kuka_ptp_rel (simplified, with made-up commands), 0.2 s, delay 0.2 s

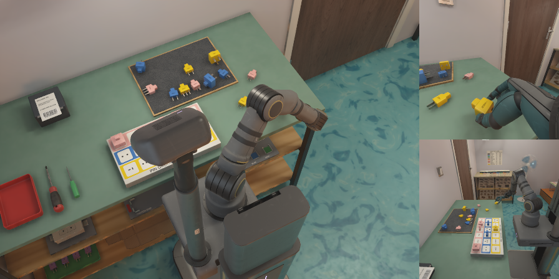R joints 58 42 -23 105 90 66 -78, 319 -370 50, 51 50 -71, 70 -71 0, 17, tips 13 18 104, 12 58 105, 6 38 53. Torso joints 484. Base. Camera -455 269 1415, 48 -21 -85, -44 -90 -3

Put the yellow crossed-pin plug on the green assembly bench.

PTP_REL {A1 0.40, A2 1.48, A3 0.49, A4 -0.50, A5 0.77, A6 -0.11, A7 -1.09}
GRIP(1.7)
SET_thumb({thumb_x 1.1, thumb_y -0.5, thumb_z 0.1})
